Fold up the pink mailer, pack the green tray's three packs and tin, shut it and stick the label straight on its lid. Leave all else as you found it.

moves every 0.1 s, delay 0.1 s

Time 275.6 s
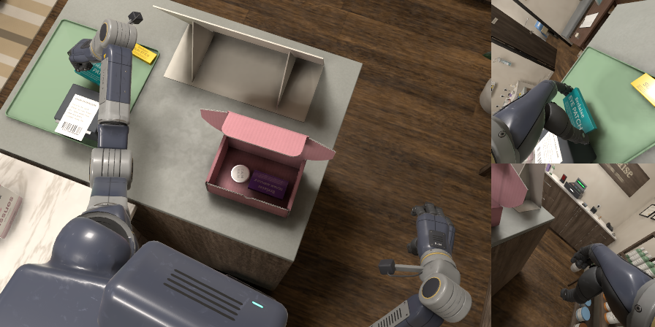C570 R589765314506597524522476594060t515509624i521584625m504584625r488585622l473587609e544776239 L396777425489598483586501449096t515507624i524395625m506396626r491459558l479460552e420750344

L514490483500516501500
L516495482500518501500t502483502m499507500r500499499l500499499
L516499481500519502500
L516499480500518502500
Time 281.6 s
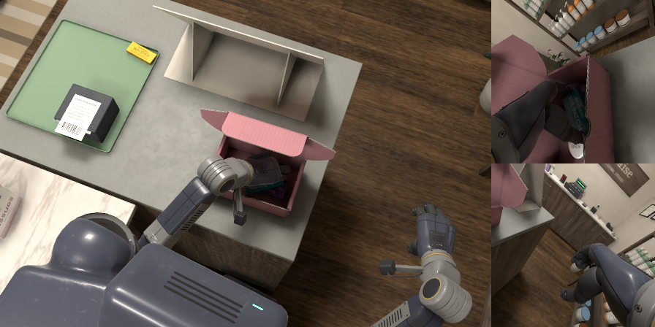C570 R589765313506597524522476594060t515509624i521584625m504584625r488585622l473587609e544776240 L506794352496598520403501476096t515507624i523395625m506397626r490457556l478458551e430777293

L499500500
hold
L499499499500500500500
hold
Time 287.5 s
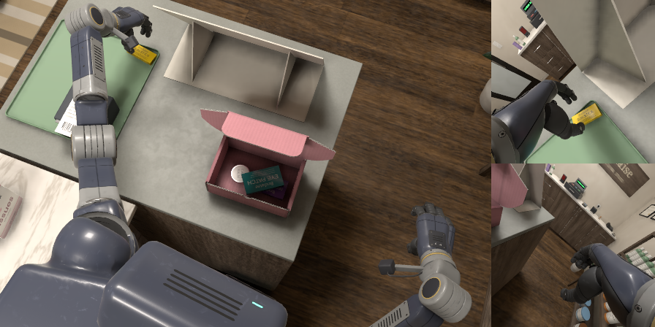C570 R589765314506597524522476594060t515509624i521584625m504584625r488585622l473587609e544776239 L421785449500600500448500415049t515485624i524421625m506421625r490460566l478461560e415736352

L495533499
L498521499
L498510495501500500500
L496502490
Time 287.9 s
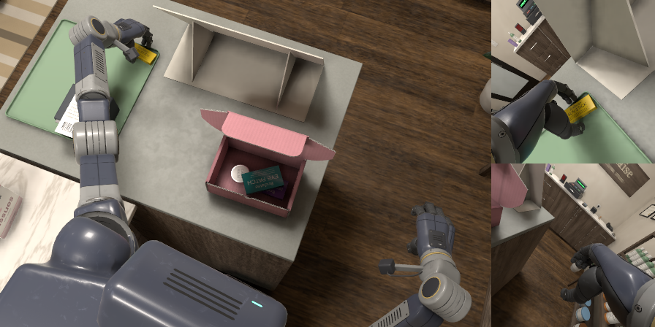C570 R589765314506597524522476594060t515509624i521584625m504584625r488585622l473587609e544776239 L420796449500600500447500415049t515485624i524420625m506421625r490460566l478461560e416736352

L493500488
L494500489
L498502495
L502505500
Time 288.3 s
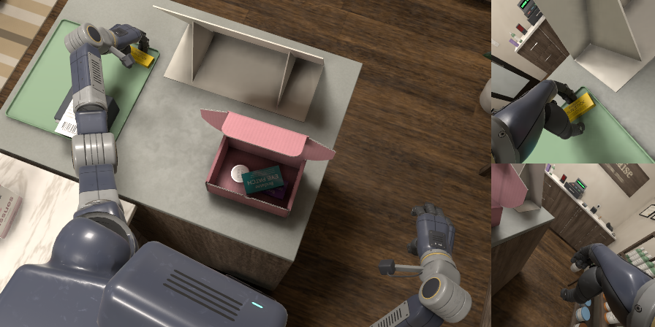C570 R589765314506597524522476594060t515509624i521584625m504584625r488585622l473587609e544776239 L418797445500600500447500415049t515485624i524421625m506421625r490460566l478461560e414741349

L503503501
hold
hold
Lt500495500i500504500m500504500
Li500505500
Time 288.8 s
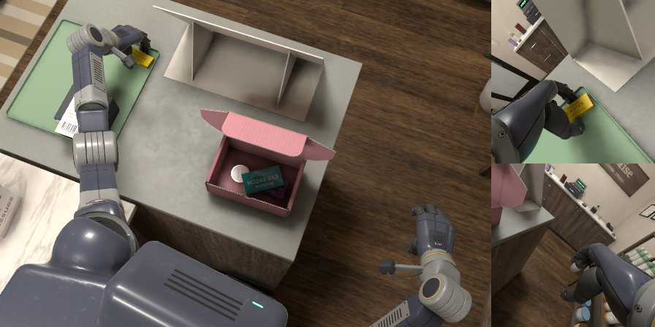C570 R589765314506597524522476594060t515509624i521584625m504584625r488585622l473587609e544776240 L418798446500600500447500415050t515486624i524421625m506421625r490460566l478461560e415740350

Lt500495500i500505500m500505500
Lt500495500i500505500m500505500
Lt500495500i500505500
Li500505500m500504500
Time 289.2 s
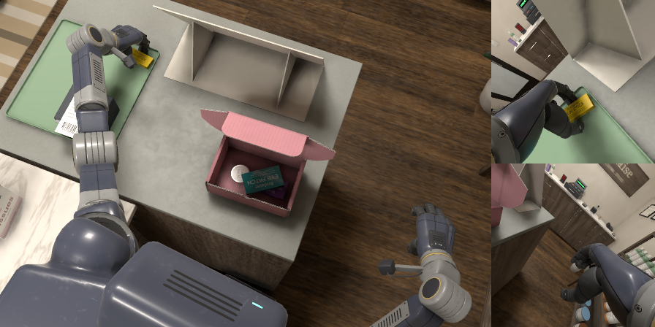C570 R589765314506597524522476594060t515509624i521584625m504584625r488585622l473587609e544776240 L418797446500600500447500415040t515483625i524427625m506427625r490460566l478461560e415740350

Lt500495500i500505500m500504500
Lt500494500i500505500m500504500
Lt500494500i500505500m500504501
Lt500493499i500505500m500504500
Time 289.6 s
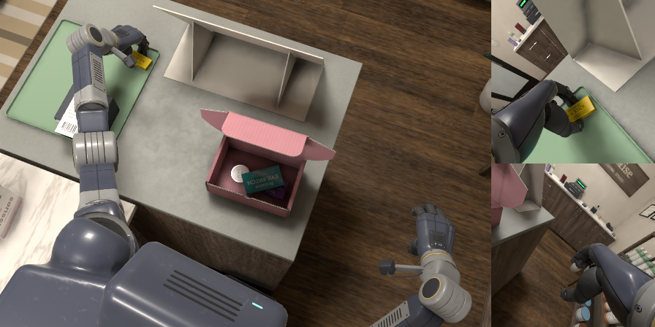C570 R589765314506597524522476594060t515509624i521584625m504584625r488585622l473587609e544776240 L418797445500600500447500415033t515480625i524432626m506432625r490460566l478461560e415740350

Lt500497499i500501500m500505500
Lt500494499i500502499m500502499
Lt501488498i499504499m500503499r500500498l501500499
Lt501482497i499507498m500505498r500500497l501500497
Lt502481496i499508498m500506498
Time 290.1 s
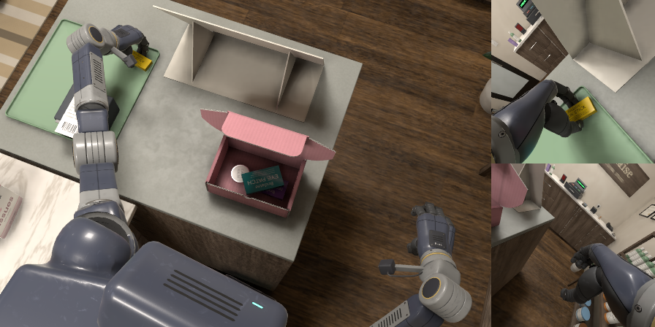C570 R589765314506597524522476594060t515509624i521584625m504584625r488585622l473587609e544776239 L418797446500600500447500415030t515479625i524434626m507434625r490460565l479461559e415740350

Lm499507497r500500497l501500497
Lr500500497l501500497
hold
Lr500500497l500500498
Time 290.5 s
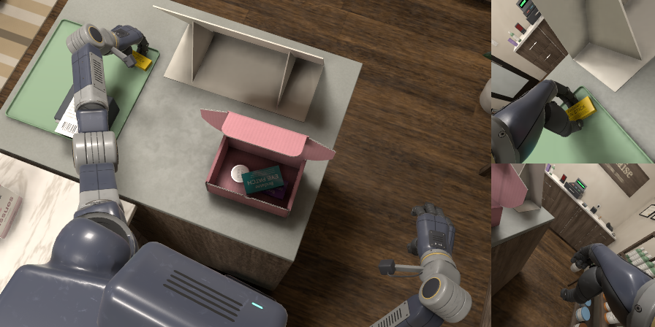C570 R589765314506597524522476594060t515509624i521584625m504584625r488585622l473587609e544776239 L418797446500600500447500415029t515478625i524434625m506434625r490460561l480461555e415740350

L501497499i499508498r500500497l500500498
L502483495
L505469489t501483496r500499497l500499498
L511472476500498500500e493525478
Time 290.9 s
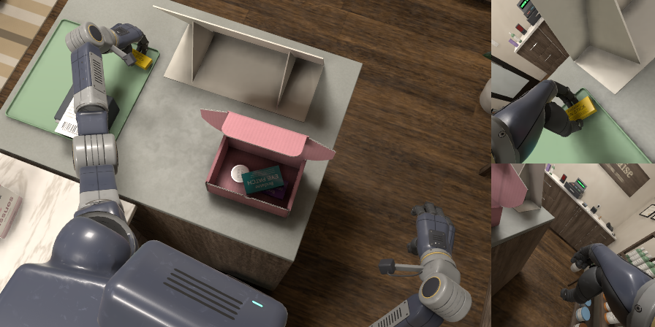C570 R589765314506597524522476594060t515509624i521584625m504584625r488585622l473587609e544776240 L419791444500600500447500415029t515478625i524434626m506434625r491460558l479461553e413744347

L517483464500497500500e495534470
L522490457500497500500
L523491454500497500500r499499499l500499499
L524492452499497500500
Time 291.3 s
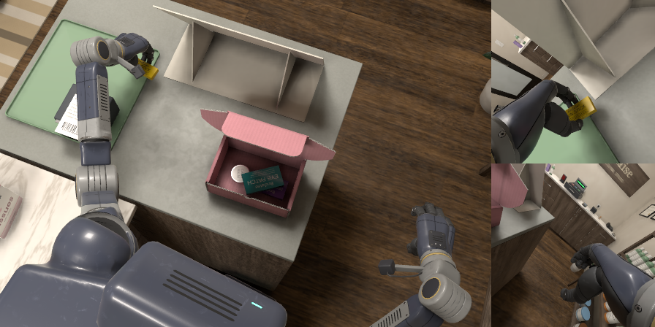C570 R589765314506597524522476594060t515509624i521584625m504584625r488585622l473587609e544776239 L428785427500600501451501413029t515478625i524434626m506434625r490459557l479460552e413759332

L524492452499497499500
L525491452499497499500
L525491451499497500500i499509498r500498499l500499500
L524492451499497500500
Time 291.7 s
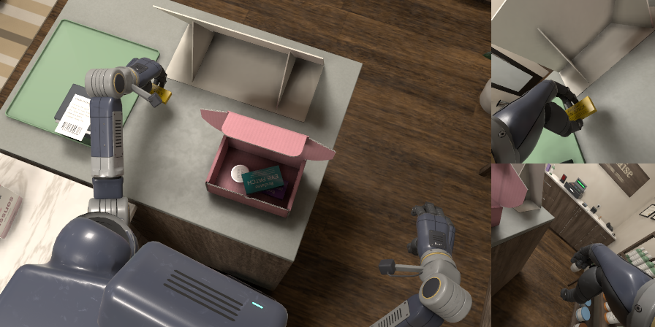C570 R589765314506597524522476594060t515509624i521584625m504584625r488585622l473587609e544776240 L438782406500600501456501410029t515478625i524434626m506434625r490458556l478459551e419769317

L524492452499497500500
L524491452499496500500
L524491452499497500500
L524492452499497500500
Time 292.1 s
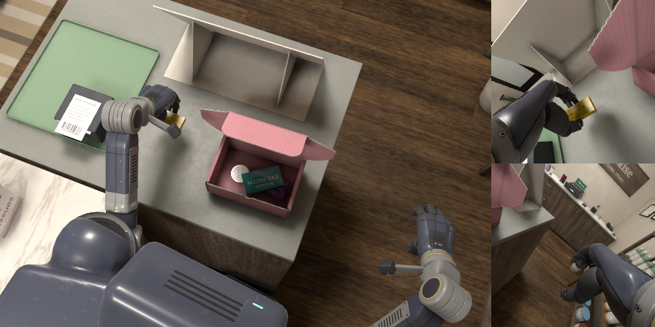C570 R589765314506597524522476594060t515509624i521584625m504584625r488585622l473587609e544776240 L448778385500600501461501408029t515478625i524434626m506434625r490457556l478458551e426775303

L524492452499497500500
L524492452499497500500
L524492452499497500500
L517494464499498500500
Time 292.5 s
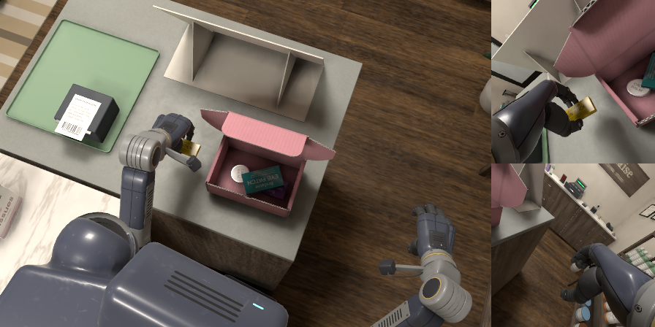C570 R589765313506597524522476594060t515509624i521584625m504584625r488585622l473587609e544776240 L459774364500600501465501406029t515478625i524434626m506434625r490457556l478458551e432777289

L508497484
L501500497
hold
hold
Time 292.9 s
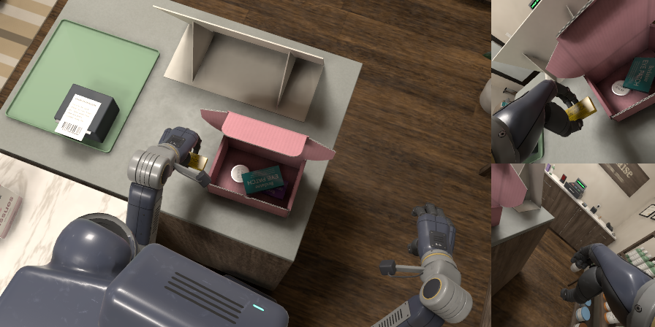C570 R590765314506597524522476594060t515509624i521584625m504584625r488585622l473587609e544776240 L461774360500600500466500406029t515478625i524434626m506434625r490457556l478458551e433777286

hold
L522500492
L544502486
L552502485
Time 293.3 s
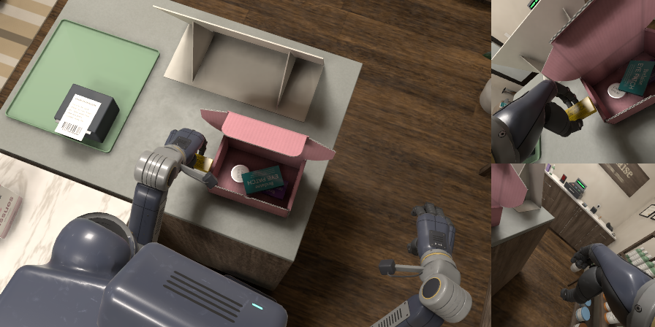C570 R589765313506597524522476594060t515509624i521584625m504584625r488585622l473587609e544776240 L470774357500600500466500406029t514478625i524434626m506434625r490457556l478458551e433777287

L551502485
L550502485e497497532
L550503485e502495539
L548505488e508494540
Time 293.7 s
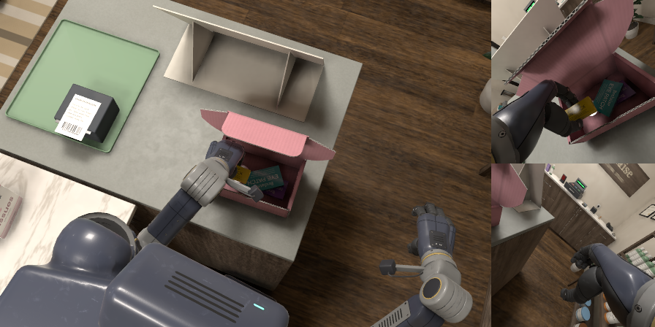C570 R590765314506597524522476594060t515509624i521584625m504584625r488585622l473587609e544776240 L493775351499600500466500406029t514478625i524434626m506434625r490457556l478458551e432776301

L544510491
L529521501
L513531509
L503532508
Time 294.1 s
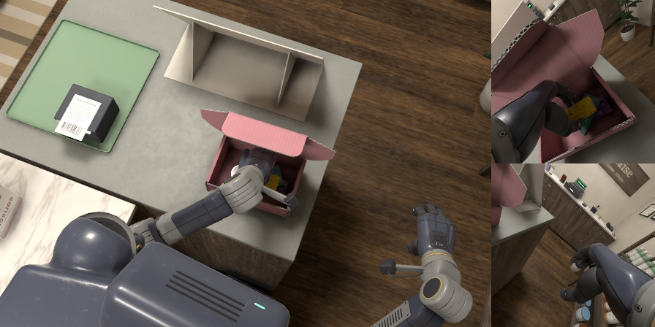C570 R590765314506597524522476594060t515509624i521584625m504584625r488585622l473587609e544776240 L506784351499600500466500406029t514478625i524434626m506434625r490457556l478458551e435775306

L499526504
L498514501
L498504500
hold
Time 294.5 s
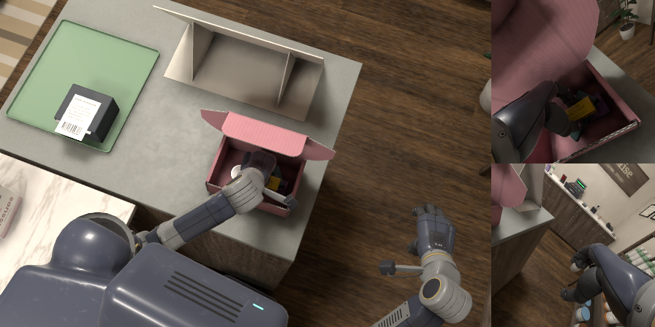C570 R589765313506597524522475594060t515509624i521584625m504584625r488585622l473587609e544776240 L506791352500600500466500406029t514478625i524434626m506434625r490457556l478458551e433776301

hold
L499501500500499500500t501487498i499507498m500505499
Lt500496499i500502499m500502499
Lt500501500i500499500m500499500
Lt500502500i500498500m500498500
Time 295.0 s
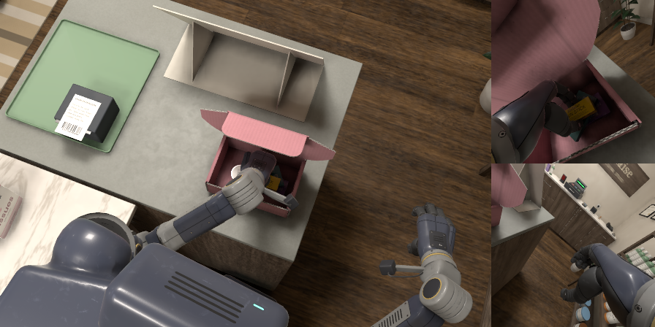C570 R590765313506597524522475594060t515509624i521584625m504584625r488585622l473587609e544776240 L506791352500600500467500406030t514479625i524434626m506433625r490457556l478458551e433776301

Lt500503500i500496500m500497500
Lt500504500i500495500m500496500
Lt501507500i500488500m500492500r500502504l501502502
Lt501507500i500489500l500501503
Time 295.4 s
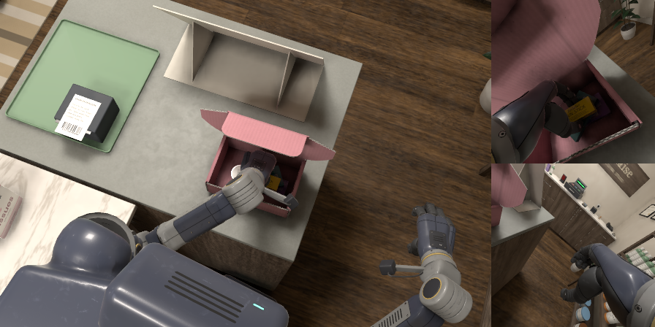C570 R590765313506597524522476594060t515509624i521584625m504584625r488585622l473587609e544776240 L506791352500600500467500406039t514482624i524429625m506428625r490457556l478458551e433776301

Lt501506500i499490500r500502507l501502506
Lt500501500i499494500m500497500r500500504l500501504
Lt500498500r500500502
Lt500496500i500501500r500501504l500501503
